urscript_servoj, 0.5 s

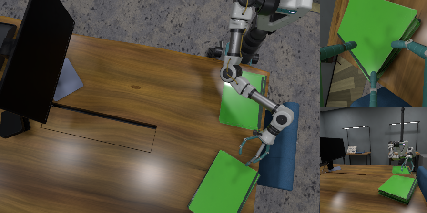R joints 63 0 -57 74 -2 -92 -110, 834 -13 128, 71 -28 -65, -60 24 -76, 82, tips 0 -47 200, 41 24 199, -41 24 200. Torso joints 258. Base. Camera 965 -469 1418, -24 -4 -97, -20 98 1
servoj([1.1028, -0.0049, -0.9880, 1.2849, -0.0357, -1.6052, -1.9141])
rq_move(135)
set_thumb([0.000, -0.047, 0.200])
set_index([0.041, 0.024, 0.199])
set_middle([-0.041, 0.024, 0.200])
set_torso([0.258])
set_base([0.000, 0.000, 0.0000])

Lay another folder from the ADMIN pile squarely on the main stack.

servoj([1.1307, -0.0193, -0.9629, 1.3107, -0.0057, -1.6736, -1.9419])
rq_move(136)
set_thumb([0.000, -0.046, 0.200])
set_index([0.042, 0.024, 0.200])
set_middle([-0.041, 0.023, 0.200])
set_base([0.000, 0.000, 0.0001])
